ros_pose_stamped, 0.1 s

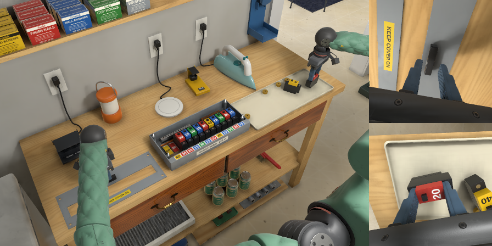R 638 -477 76, 0 0 -100, -16 99 0, 41. L 714 586 54, 0 0 -100, 100 -4 0, 28. Base. Camera -67 719 1066, 59 -37 -72, -56 -83 -3
right_pose: {position: {x: 0.6376, y: -0.4773, z: 0.0760}, orientation: {x: 0.082, y: -0.997, z: -0.001, w: 0.002}}
right_gripper: {position: 0.0412}
left_pose: {position: {x: 0.7139, y: 0.5862, z: 0.0539}, orientation: {x: 0.720, y: 0.694, z: -0.001, w: 0.001}}
left_gripper: {position: 0.0279}
base: {forward: 0.0000, left: 0.0000, turn_left: 0.000}

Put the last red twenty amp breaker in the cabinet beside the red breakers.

right_pose: {position: {x: 0.6371, y: -0.4754, z: 0.1218}, orientation: {x: 0.082, y: -0.997, z: -0.001, w: 0.002}}
right_gripper: {position: 0.0322}
left_pose: {position: {x: 0.7135, y: 0.5863, z: 0.0541}, orientation: {x: 0.720, y: 0.694, z: -0.001, w: 0.001}}
